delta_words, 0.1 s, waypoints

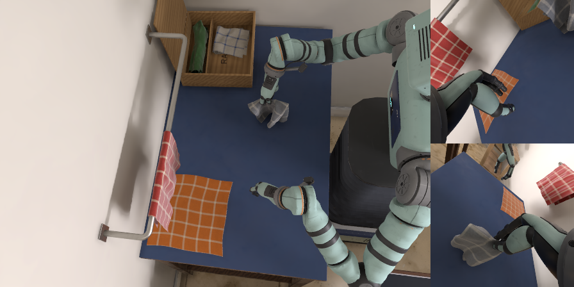R 74 1204 650, 3 100 6, -54 6 -84, 0, tips 12 31 105, 19 42 106, 3 43 105. L 45 1232 330, -8 100 4, 89 9 -45, 30, tips 13 -18 104, 18 -61 105, 3 -61 105. Base. Camera 1364, -8 92 38, 100 9 0

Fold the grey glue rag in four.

R right 8 up 9 away 49 tipaway 3 cw 15 tipright 1t502515495i498489495m501495497 L near 1 open 1t500501500i500499500 B499500500
